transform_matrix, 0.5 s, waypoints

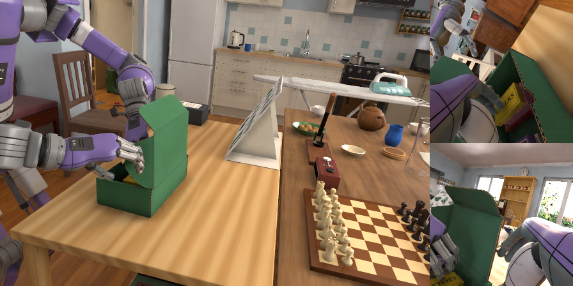R 559 -184 920, 22 60 -77, 75 40 53, 47, tips 15 16 124, 21 78 125, 4 78 125, -12 79 122. L 535 -20 848, 47 5 -88, -20 98 -5, 65, tips 18 -7 125, 21 -87 125, 4 -87 125, -13 -88 122. Base. Camera 879 -705 1230, -22 91 -36, 96 27 11
right matrix: -0.627 0.746 0.225 0.559 0.692 0.400 0.601 -0.184 0.358 0.532 -0.767 0.920; gripper: 0.047; thumb: 0.015 0.016 0.124; index: 0.021 0.078 0.125; middle: 0.004 0.078 0.125; ring: -0.012 0.079 0.122
left matrix: -0.861 -0.202 0.467 0.535 -0.201 0.978 0.054 -0.020 -0.467 -0.048 -0.883 0.848; gripper: 0.065; thumb: 0.018 -0.007 0.125; index: 0.021 -0.087 0.125; middle: 0.004 -0.087 0.125; ring: -0.013 -0.088 0.122
base: 0.000 0.000 0.000

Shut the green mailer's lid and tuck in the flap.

right matrix: -0.709 0.694 0.129 0.608 0.472 0.331 0.817 -0.182 0.524 0.640 -0.562 0.963; thumb: 0.015 0.016 0.125; ring: -0.013 0.079 0.121
left matrix: -0.809 -0.362 0.463 0.509 -0.445 0.892 -0.079 0.064 -0.384 -0.270 -0.883 0.903; gripper: 0.055; thumb: 0.016 -0.012 0.125; index: 0.021 -0.082 0.125; middle: 0.004 -0.082 0.125; ring: -0.013 -0.083 0.122
